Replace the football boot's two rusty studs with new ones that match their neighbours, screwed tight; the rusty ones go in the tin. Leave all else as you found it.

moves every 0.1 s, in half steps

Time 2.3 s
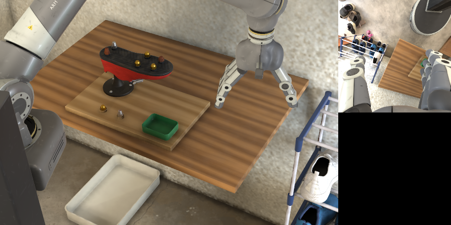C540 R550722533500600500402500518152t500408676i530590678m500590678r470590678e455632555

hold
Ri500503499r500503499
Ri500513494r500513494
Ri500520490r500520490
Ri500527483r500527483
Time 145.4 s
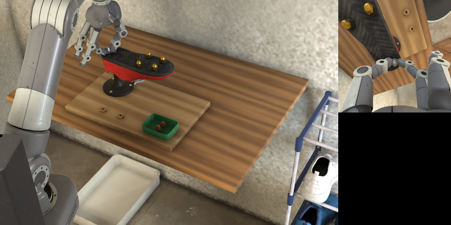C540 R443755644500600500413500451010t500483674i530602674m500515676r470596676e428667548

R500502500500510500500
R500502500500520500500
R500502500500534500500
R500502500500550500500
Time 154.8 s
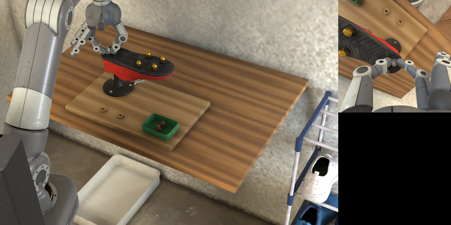C540 R442755644500600500401500512011t500481675i530611668m500515677r470615665e424667549

R503498501500602500500t500513495i500498501m500479491r500492505
R503498501500604500500i500498501r500492505
R503498501499602498500t500512495m500480491r500493504
R503498501499602498500i500502499r500492504
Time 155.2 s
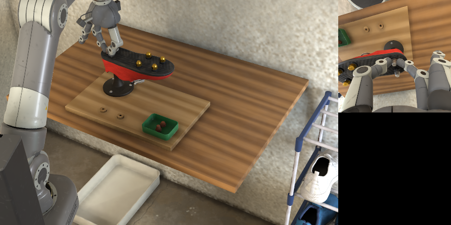C540 R443755644500600500439500579011t500481675i530604673m500515677r470605671e420667550

R503498501502600499500t500509497i500503498m500485494r500496502
R502498499502588499500t500503499i500502499m500495498r500501499
R502498499500566500500t500499500i500501500m500501500r500505497
R502500499500510500500t500498500m500502500
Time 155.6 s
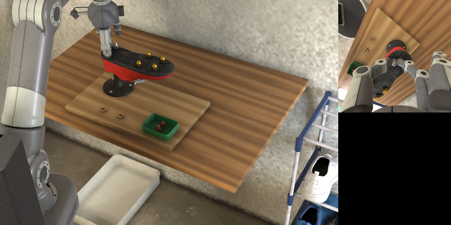C540 R443755644500600500500500600014t500479676i530605672m500516678r470603672e417666551

R502500499500454500500t500497500m500503500r500503499
R500500500500420500500t500497500m500503500
R498500501500404500500t500498500i500502499m500504500r500501500
R497500499500398500500i500509494m500504500r500508494
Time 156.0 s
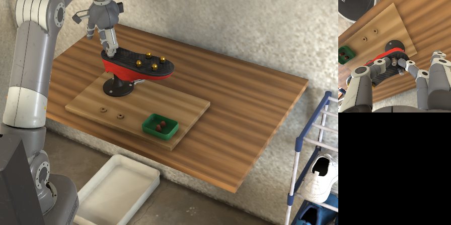C540 R443755644500600500450500587020t500476676i530605672m500520678r470607671e420666550

R499500498500396500500t500499500i500508495r500512491
R500500500500396500500i500512491r500513490
R500500500500398500500t500501500i500514489m500499500r500512491
R499500498500400500500t500504500m500496500
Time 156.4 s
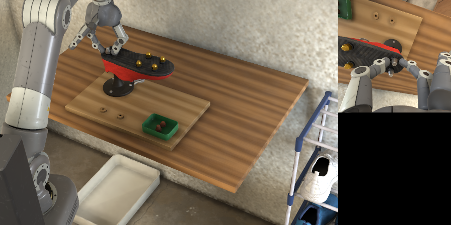C540 R443755644500600500403500524023t500476676i530619662m500522678r470621660e424667549

R499500498500400500500
R499500498500408500500t500504500m500496500
R500500500500422500500t500501500m500499500
R500500500500462500500t500509497i500500499m500486495r500497502
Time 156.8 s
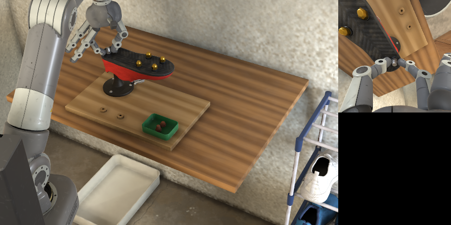C540 R443755644500600500410500456016t500479676i530623659m500518678r470625657e427667548

R498500501500520500500t500518492i500496503m500473487r500494505
R500500500500564500500t500522490i500493506m500468483r500493506
R500498500500588500500t500519492i500494505m500471486r500492506
R501498502500598500500i500495504m500474488r500492506
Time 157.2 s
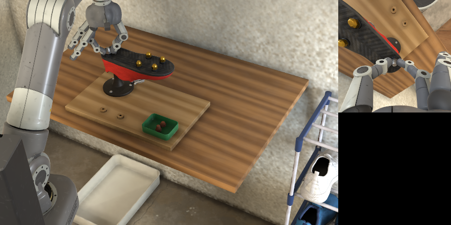C540 R443755644500600500400500493010t500482675i530614666m500515677r470617663e425667548

R501498502500600500500t500517493i500495503r500492506
R501498502500602500500t500516494i500496503m500475489r500492505
R501498502500604500500m500476489r500492505
R501498502500604500500t500515494i500501499m500477490r500492505
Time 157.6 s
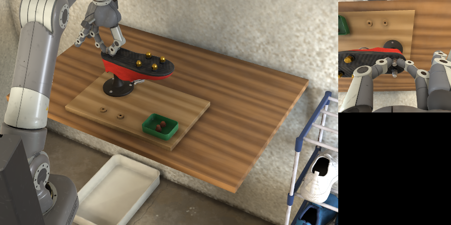C540 R443755644500600500425500566011t500481675i530607671m500515677r470607670e421667549

R501500502500602500500t500515494m500478490r500492505
R503500501500600500500t500511496m500484494r500495503
R503500501500588500500t500504499i500503498m500494498r500501499
R503500501500564500500t500499500m500501500r500505497
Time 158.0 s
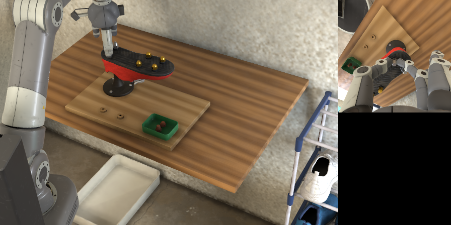C540 R443755644500600500489500599012t500481676i530603673m500516677r470601674e418666551

R501500502500510500500t500498500m500502500
R500500500500456500500t500497500m500503500
R500500500500420500500m500503500
R500500500500402500500t500498499i500503498m500503500
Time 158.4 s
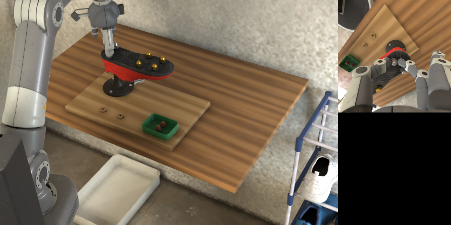C540 R443754644500600500468500595018t500477676i530605673m500519677r470605671e419667550

R499502498500398500500
R499500498500396500500
R499500498500396500500i500508495m500501500r500506496
R500500500499396498500t500500501i500518487m500500501r500519486
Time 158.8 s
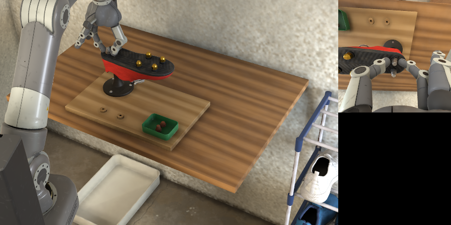C540 R443755644500600500414500551021t500476675i530605672m500520677r470606671e423667549

R500500500500400500500t500503501i500519485m500497501
R499500498500402500500
R501500497500410500500t500505500m500496500
R500500500500422500500t500502499m500496498
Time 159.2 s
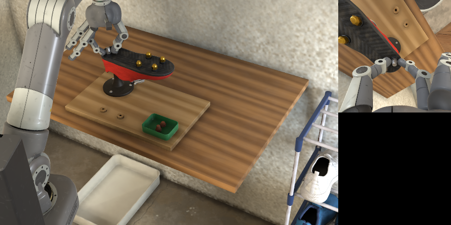C540 R443755644500600500405500470017t500479676i530620661m500519679r470624658e427667548

Rt500508497i500502498m500486494r500496503
R500500500500518500500t500513494i500497502m500477490r500493506
R500498500500564500500t500515494i500494505m500476489r500492506
R500498500500588500500t500515494i500494505m500476489r500492506
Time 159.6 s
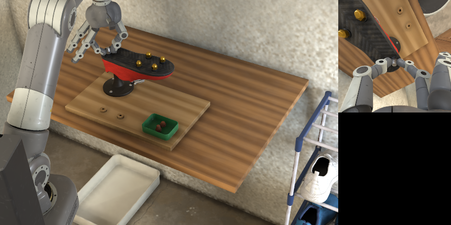C540 R442755644500600500403500474011t500481675i530615666m500515677r470618663e426667548

R501498502500598500500i500495503m500477490r500492506
R501498502500602500500i500496503r500492505
R501498502500602500500t500514495i500496503m500478491r500492505
R501498502500602500500t500513495i500495503m500479491r500492505
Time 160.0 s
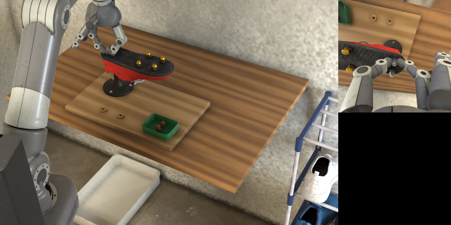C540 R443755644500600500413500549011t500481675i530610669m500515677r470608669e422667550

R501498502500604500500i500498501m500480491r500492505
R502498499499604498500t500512495m500481491r500492505
R502498499499600498500t500509496i500499500m500486494r500496502
R503498501500588500500t500503499i500499501m500495498r500502499
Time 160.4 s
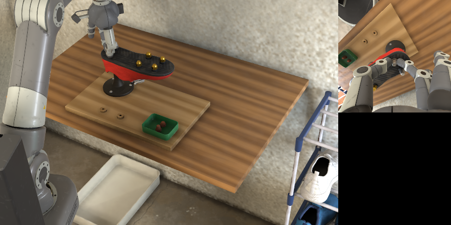C540 R443755644500600500474500597011t500481675i530607671m500515677r470599675e418667551

R502498499500570500500t500499500m500501500r500505497
R502500499500538500500t500498500m500502500
Rt500497500m500503500
R500500500500500500500t500497500m500503500
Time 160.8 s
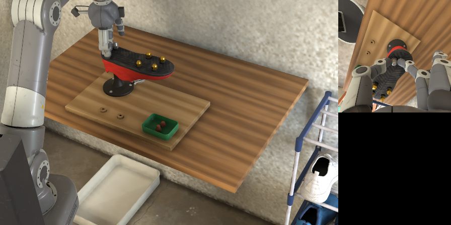C540 R443755644500600500507500600016t500478676i530606671m500517678r470604672e417667551

R498500501500500500500m500503500
Ri500506495m500504500r500509495
R500500500500494500500t500499500i500511492r500514490
R500500500500470500500t500499500i500510493r500513491
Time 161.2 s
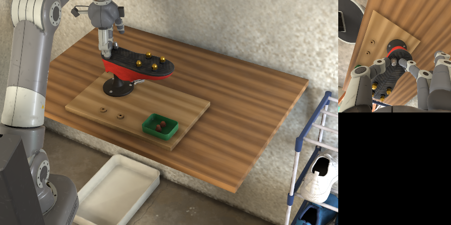C540 R443755644500600500505500600023t500476676i530611668m500522678r470614666e417667551

R497500499500442500500i500512491r500509492
R497500499500420500500i500509493r500510492
R500500500500404500500r500508493
R500500500500398500500r500503497
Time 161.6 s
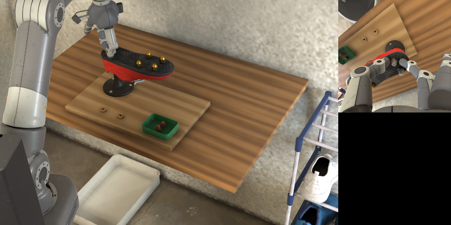C540 R442755644500600500458500591024t500475676i530622660m500523678r470620661e420667550

R500500500500398500500i500502498r500504496
R499498498500398500500r500504496
R501500497500398500500t500501500m500499500r500505496
R500500500500398500500t500505500m500496500
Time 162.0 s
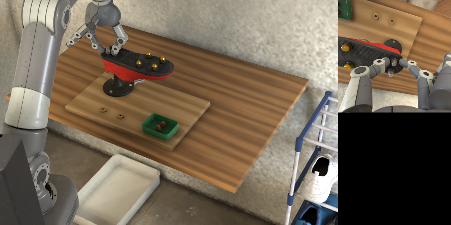C540 R442755644500600500403500524024t500475676i530624657m500523678r470622660e424667549

R500500500500400500500
R500500500500410500500t500504500m500496500
R499500498500422500500t500499500m500499500
R500500500500462500500t500506498i500498502m500491497r500499501
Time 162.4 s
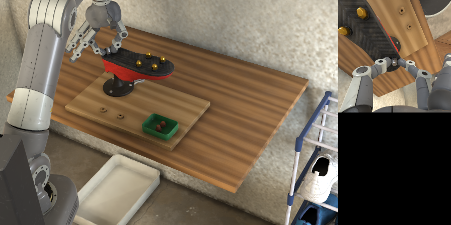C540 R442755644500600500410500456017t500479676i530624657m500519678r470624657e427667548

R500500500500520500500t500516494i500493506m500477490r500495504
R498500501500564500500t500523490i500493506m500467483r500492506
R498498501500588500500t500520491i500492506m500470485r500493506
R501498502500598500500t500519492i500492506m500473487r500492506
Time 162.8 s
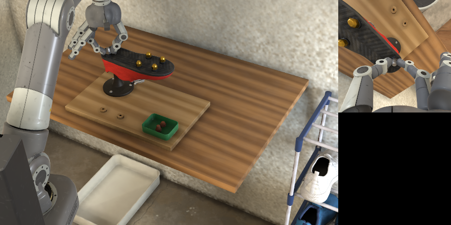C540 R442755644500600500400500493010t500481675i530617663m500515677r470618663e425667549

R501498502500602500500t500517493i500492506m500476489r500492506
R501498502500602500500t500516494i500492505m500477490r500492506e491500503
R501498502500602500500t500515494i500492505m500478490r500492505
R501500502500604500500i500492505m500479490
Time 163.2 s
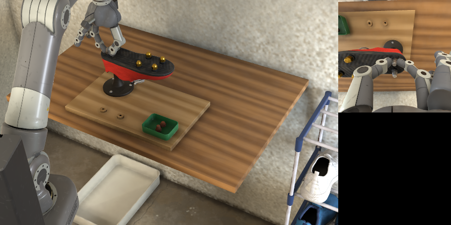C540 R443755644500600500424500566011t500481675i530607670m500515677r470608670e422667550

R501500502500604500500t500514494i500492505m500480491r500497502
R501498502500600500500t500511496i500495502m500485494r500499501
R501500502500586500500t500504499i500501499m500495498r500501500
R501500502502564499500t500499500i500506497m500501500
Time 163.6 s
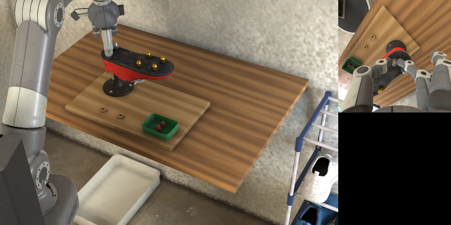C540 R443755644500600500482500598011t500481675i530600674m500515677r470605672e419667551

R500500500500510500500t500498500m500502500
R500500500500454500500t500498499m500503500r500501499
R500500500500420500500t500497500m500503500
R499500498500404500500t500498500m500503500r500503498
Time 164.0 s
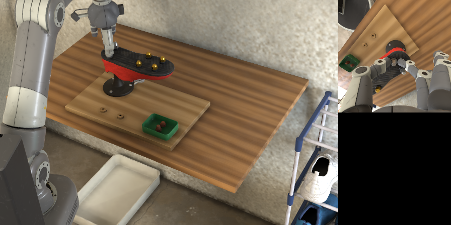C540 R443755644500600500468500595018t500477675i530606671m500519677r470604673e420667550

R500500500500398500500
R500500500500396500500i500501499
R499500498500396500500i500506495m500502500r500505496
R499500498500398500500t500501500i500518486m500501501r500513490
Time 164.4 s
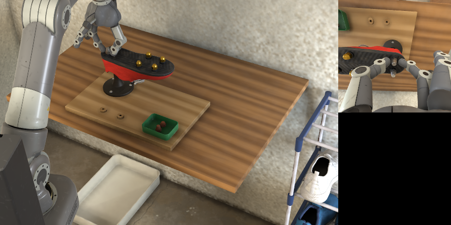C540 R442755644500600500410500543021t500476676i530608670m500521677r470607671e424667549

R500500500500400500500t500504500i500517487m500497501r500517486
R500500500500400500500
R499500498500408500500t500504500m500495500
R499500498500422500500t500502499i500501500m500496498r500507494
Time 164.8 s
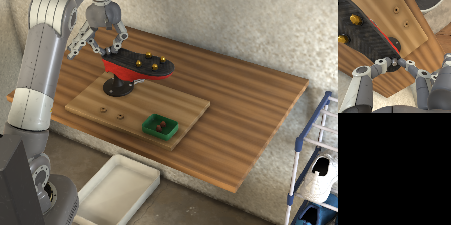C540 R443755644500600500405500469016t500479676i530624657m500518678r470618663e427667548

R500500500500462500500t500509496i500495504m500486494r500503497
R500500500500520500500t500516493i500493506m500477489r500498501
R500500500500566500500t500516493i500490508m500476489r500494505
R500500500500588500500t500518493i500494505m500474488r500495504
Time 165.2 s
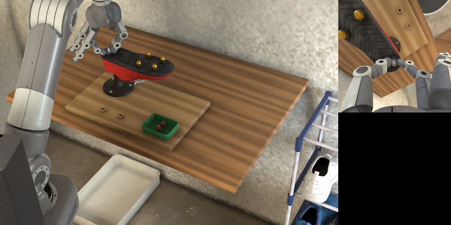C540 R443755644500600500403500475011t500481675i530614666m500515677r470614666e427667548

R499498503500596500500i500496503r500496502
R501498502500600500500i500498502r500497502
R501498502500602500500t500516493m500476489r500497502
R501498502500604500500i500498501r500494504
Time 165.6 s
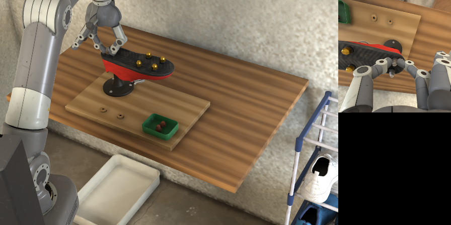C540 R443755644500600500413500549011t500481675i530609669m500515677r470610669e423667549

R501500502500604500500t500515494i500499501m500477490r500495503
R501500502500604500500
R501498502500600500500t500511496m500483493
R501500502500588500500t500504499i500499500m500494498r500501499
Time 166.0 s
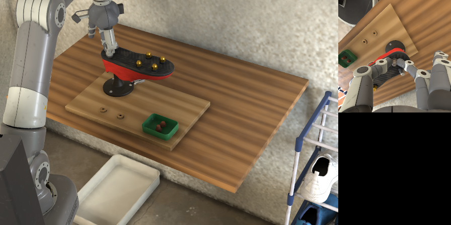C540 R443755644500600500474500597011t500481675i530608671m500515677r470604672e419667550

R501500502500564500500t500499500i500499501m500501500r500502499
R500500500500510500500t500498500m500502500
R500500500500454500500t500498499m500503499
R500500500500420500500t500498499m500503499
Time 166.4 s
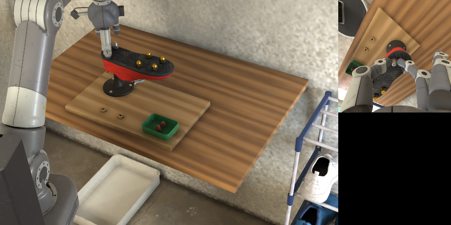C540 R443755644499600500492500600015t500478676i530607671m500517677r470607671e419667551

R500500500500404500500m500503500
R499500498500398500500
R499500498500396500500t500499500
R500500500500396500500
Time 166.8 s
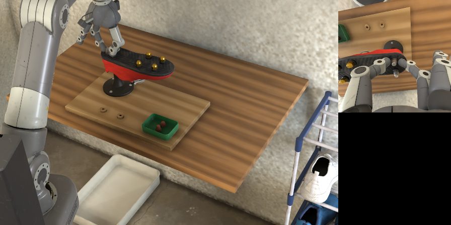C540 R443755644500600500420500560020t500477675i530607671m500520677r470606671e422667550

R500500500500396500500t500499501i500512492m500501501r500514490
R499500498500398500500t500503501i500518486m500498501r500518486
R499500498500402500500i500516487
R500500500500410500500t500504500m500496500
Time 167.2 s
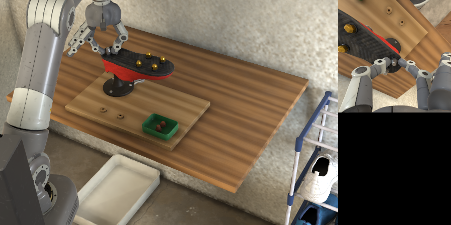C540 R442755644500600500401500486018t500477676i530622659m500519678r470622659e426667548

R500502500500422500500t500502499i500502498m500497499
R499502498500462500500t500510496i500499500m500484494r500497502
R500500500500520500500t500518492i500496503m500473487r500493506
R500498500500564500500t500520491i500494505m500470485r500492506
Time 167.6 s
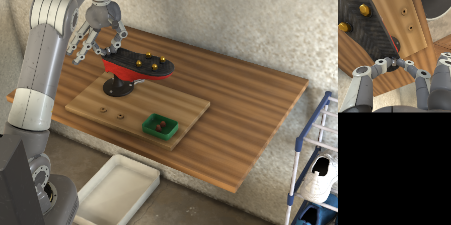C540 R442755644500600500408500461011t500480675i530617663m500515677r470621660e428667548

R500498500500588500500t500520491i500494504r500492506
R501498502500598500500t500519492i500496503m500473486r500492506
R501498502500600500500t500518492i500496503m500474487r500492505
R500498500500602500500t500517493i500494504m500475488r500492505
